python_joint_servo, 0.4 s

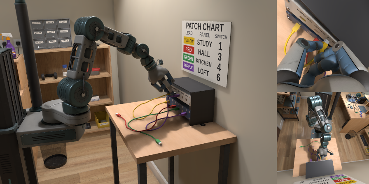R joints 54 -86 14 109 23 27 101, 619 17 983, 57 -5 -82, 6 -99 10, 8, tips 0 -13 157, -15 0 129, 0 14 159, 23 0 97. Torso joints 562. Base. Camera 234 -1149 1372, 18 94 -30, 98 -20 -4
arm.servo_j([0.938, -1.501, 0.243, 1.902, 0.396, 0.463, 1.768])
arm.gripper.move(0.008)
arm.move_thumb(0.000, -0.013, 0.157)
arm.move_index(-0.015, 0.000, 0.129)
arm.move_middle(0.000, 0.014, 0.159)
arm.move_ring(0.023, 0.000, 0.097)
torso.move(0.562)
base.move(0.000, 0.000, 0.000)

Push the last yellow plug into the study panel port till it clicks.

arm.servo_j([0.937, -1.497, 0.246, 1.898, 0.395, 0.459, 1.767])
arm.gripper.move(0.006)
arm.move_thumb(0.000, -0.019, 0.158)
arm.move_index(-0.018, 0.000, 0.127)
arm.move_middle(0.000, 0.010, 0.156)
arm.move_ring(0.024, 0.000, 0.098)
